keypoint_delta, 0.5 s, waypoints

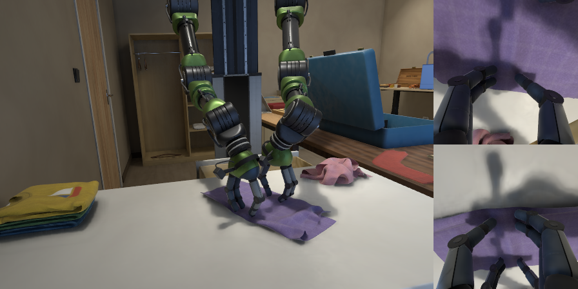R 59 331 655, 2 100 2, -62 0 79, 30, tips 0 -24 145, 12 23 146, -12 23 147. L 155 330 732, -1 100 -2, -70 0 71, 30, tips 0 24 145, 12 -23 147, -12 -23 147. Base. Camera 1149, -1 24 97, 100 4 0

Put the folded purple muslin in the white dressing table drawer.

R499503501497500507507501494t500504500i500496500m500495500 L500504500505499493494499506t500496500i500505500m500505500 B500500500
